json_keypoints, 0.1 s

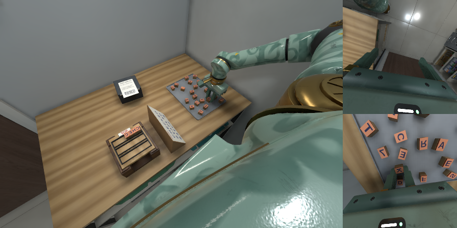R 351 -501 24, 0 0 -100, 100 -6 0, 21. L 334 462 348, 0 0 -100, 0 100 0, 110. Base. Head -40 56. Camera 129 -46 559, 43 -36 -83, -65 -76 0
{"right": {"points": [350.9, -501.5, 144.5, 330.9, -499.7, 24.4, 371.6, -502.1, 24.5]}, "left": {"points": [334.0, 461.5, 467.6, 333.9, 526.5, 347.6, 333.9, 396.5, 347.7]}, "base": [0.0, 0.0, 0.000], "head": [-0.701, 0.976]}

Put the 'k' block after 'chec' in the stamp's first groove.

{"right": {"points": [351.1, -500.1, 160.1, 341.4, -498.9, 40.1, 361.4, -500.2, 40.1]}, "left": {"points": [334.1, 461.7, 467.6, 334.0, 526.7, 347.6, 334.1, 396.7, 347.6]}}
